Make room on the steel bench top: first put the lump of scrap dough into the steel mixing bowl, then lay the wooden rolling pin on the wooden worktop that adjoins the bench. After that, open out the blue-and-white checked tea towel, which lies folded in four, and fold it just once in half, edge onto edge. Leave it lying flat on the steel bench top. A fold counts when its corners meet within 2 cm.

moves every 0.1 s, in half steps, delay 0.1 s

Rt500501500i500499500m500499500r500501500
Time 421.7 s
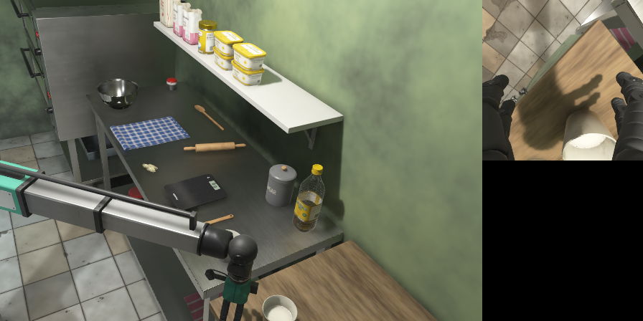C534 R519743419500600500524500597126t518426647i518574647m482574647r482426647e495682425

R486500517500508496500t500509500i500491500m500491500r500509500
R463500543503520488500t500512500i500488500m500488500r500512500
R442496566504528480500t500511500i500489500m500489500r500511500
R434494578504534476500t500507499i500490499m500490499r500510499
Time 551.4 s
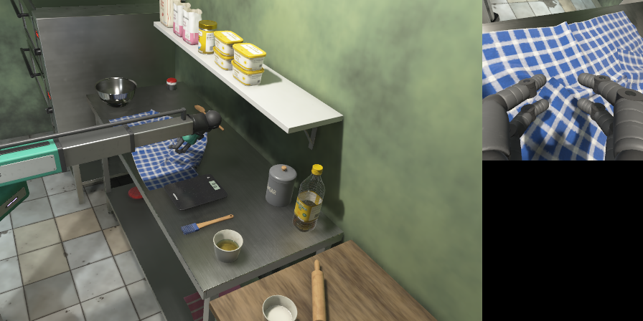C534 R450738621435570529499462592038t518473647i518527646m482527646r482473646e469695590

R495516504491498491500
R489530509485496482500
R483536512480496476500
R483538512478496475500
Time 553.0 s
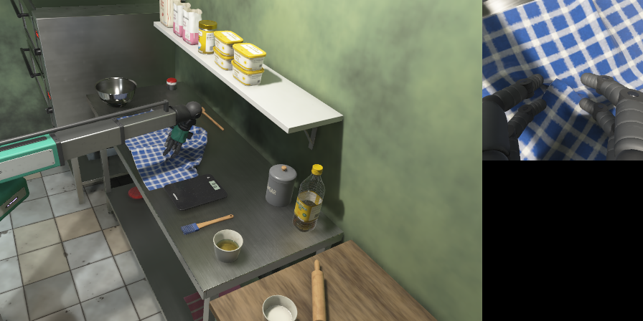C534 R443750625456589510499488599047t518468647i518531646m482531647r482469646e450695604

R497486499506540513500
R498496501497546503500
R496504502494546501500
R497504499492546501500
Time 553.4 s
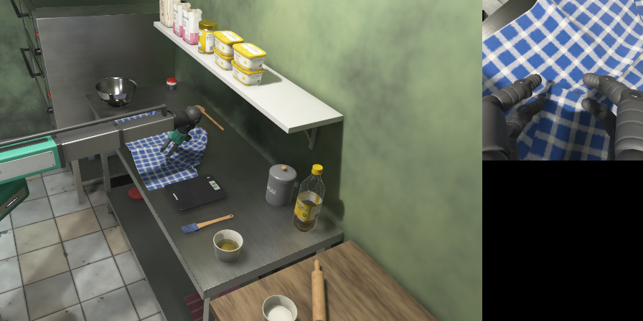C534 R442747626457586527532486594050t518467647i518532646m482533646r482468646e450694594

R501504502494546501500
R499502503494546501500
R498502501495548502500
R499500503496548502500
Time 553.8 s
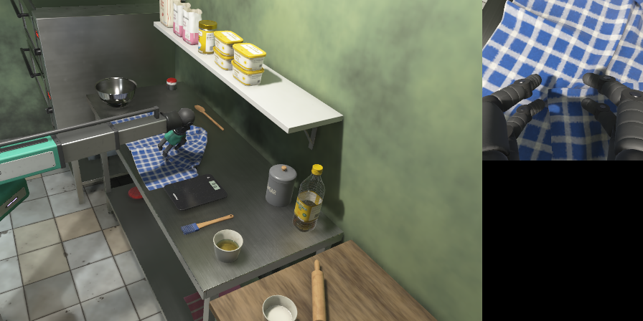C534 R442748626467587537563492577050t518467647i518532646m482533646r482468646e444695589

R498498501497546503500
R498496501501546506500
R499496503503546507500
R499496503501546508500
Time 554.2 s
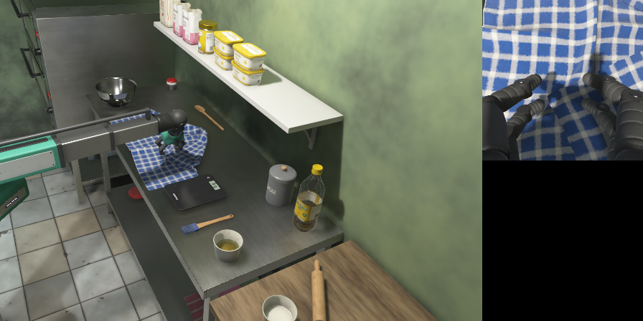C534 R442747627479586546587495549050t518467647i518532646m482533646r482468646e436694584

R497502503496544506500
R498510505488538503500
R497522508475524498500
R499530507464508492500
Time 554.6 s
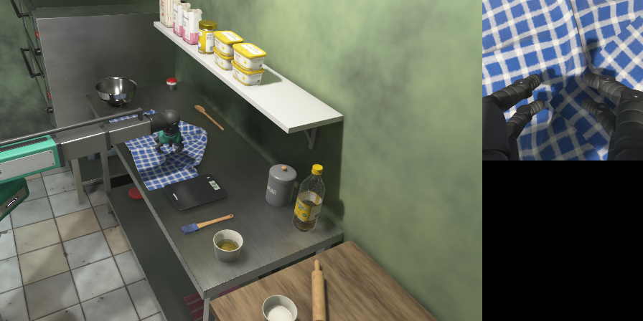C534 R442749628490589545598500521050t518467647i518532646m482533646r482468646e430695583

R499526507465500492500
R500516504473500495500
R499510503
hold
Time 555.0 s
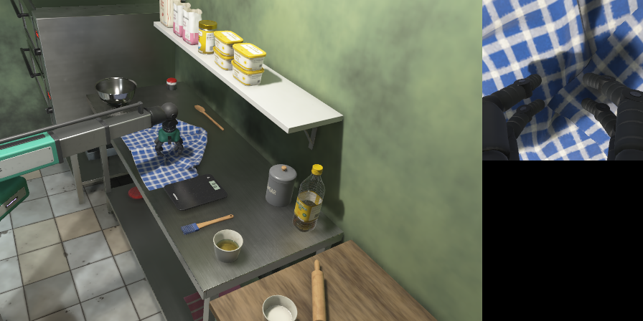C534 R442754629495597524598500519050t518467647i518532646m482533646r482468646e427694596

hold
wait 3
R500502500
hold
R500502500
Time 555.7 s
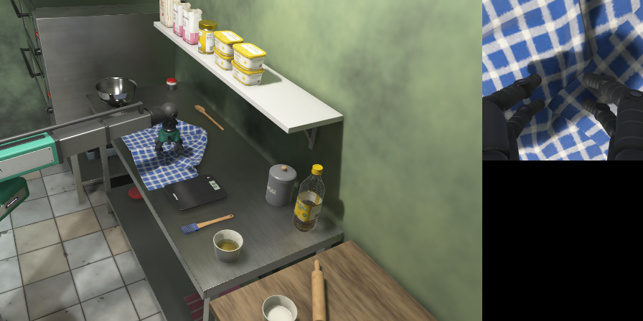C534 R442755629495597524598500519050t518467647i518532646m482533646r482468646e427695597

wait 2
Rt500503500i500498500m500498500r500502500
Rt500511500i500490500m500489500r500511500
Rt500512500i500488500m500488500r500512500
Rt500507500i500492500m500492500r500507500
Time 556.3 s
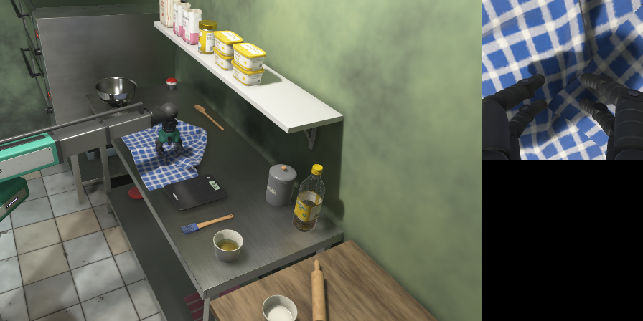C534 R442755629495597524598500519037t518474647i518527646m482527647r482473646e427695597

Rt500504499i500495499m500494499r500505499
Rt500502500i500499500m500499500r500501500
Rt500502500i500498500m500498500r500502500
Rt500503499i500496499m500496499r500504499
Rt500501500i500500501m500499500r500500501
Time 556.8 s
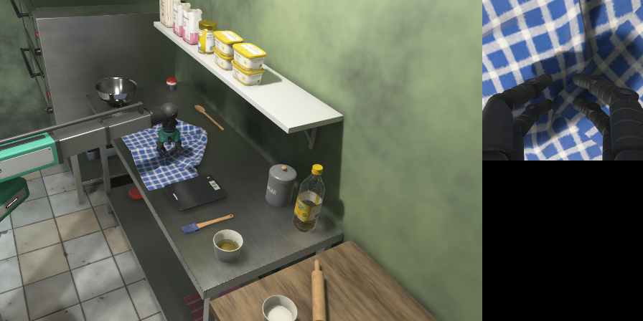C534 R442755629495597524598500519024t518481646i518520646m482520646r482480646e427695597

Rt500503499i500496499m500496499r500504499
Rt500499500i500500501m500500501r500500501
Rt500499501m500501501
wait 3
Rt500503500i500497500m500497500r500503500
Rt500506500i500495500m500495500r500506500
Ri500495500m500495500
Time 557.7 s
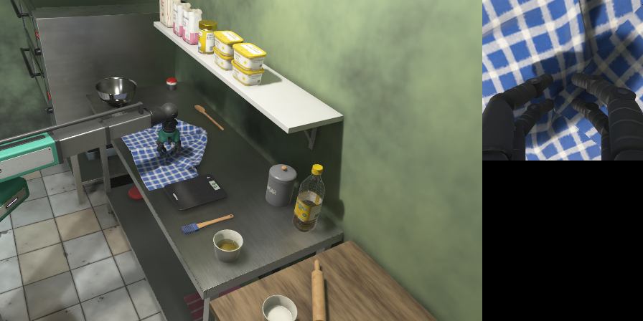C534 R442755629495597524598500519021t518482647i518519647m482519647r482481647e427695597

Rt500506500i500494500m500494500r500506500
Rt500506500i500494500m500494500r500506500
Rt500506500i500494500m500494500r500506500
Rt500506500i500494500m500494500r500506500
